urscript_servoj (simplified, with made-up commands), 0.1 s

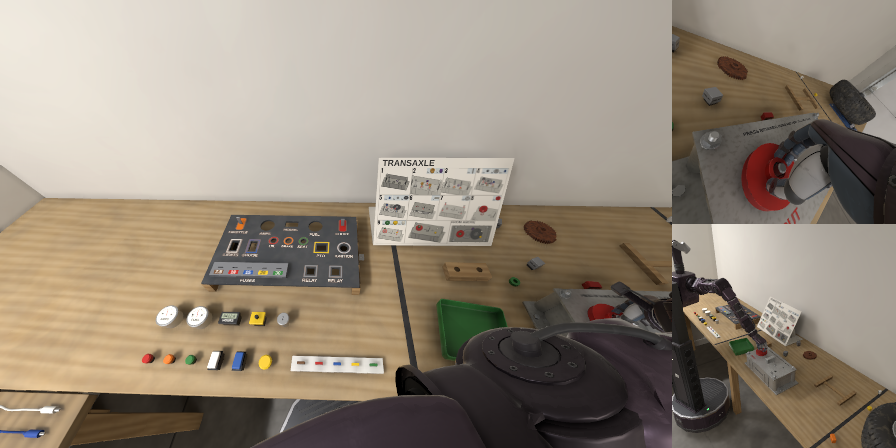R joints 42 114 -117 85 9 -11 146, 56 -695 134, 0 -1 -100, 15 -99 1, 23, tips 12 20 104, 20 55 105, 5 56 105, -9 36 47, -18 35 43. Torso joints 802. Base. Head -20 50. Camera 121 -32 668, 60 -22 -77, -34 -94 0
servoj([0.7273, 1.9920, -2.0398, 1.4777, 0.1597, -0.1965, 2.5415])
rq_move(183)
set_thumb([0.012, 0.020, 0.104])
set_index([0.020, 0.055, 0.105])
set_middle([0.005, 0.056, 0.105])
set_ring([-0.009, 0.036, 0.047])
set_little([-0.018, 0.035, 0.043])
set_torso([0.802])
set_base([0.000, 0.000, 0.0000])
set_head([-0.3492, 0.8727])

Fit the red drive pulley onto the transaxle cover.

servoj([0.7558, 1.9819, -2.0652, 1.4731, 0.1516, -0.2057, 2.5440])
rq_move(231)
set_thumb([0.014, 0.040, 0.098])
set_index([0.018, 0.044, 0.102])
set_middle([0.005, 0.045, 0.101])
set_ring([-0.009, 0.035, 0.047])
set_little([-0.018, 0.034, 0.044])
set_base([0.000, 0.000, -0.0001])
set_head([-0.3482, 0.8729])
